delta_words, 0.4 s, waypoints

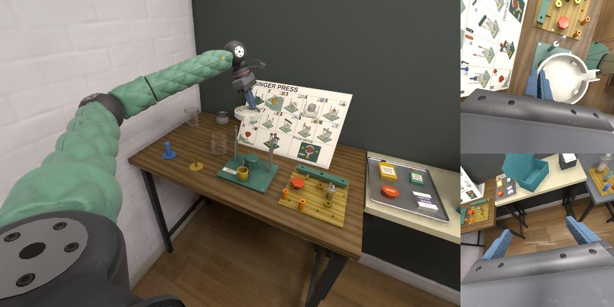R 681 198 -140, 33 65 69, 88 6 -47, 110. L 92 343 827, 37 91 -18, -45 1 -89, 4. Base. Head 41 35. Camera 615, 0 58 82, 100 0 0

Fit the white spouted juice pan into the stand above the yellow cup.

R right 0 tipaway 0 L right 32 down 21 near 26 cw 17 close 4 B500500500
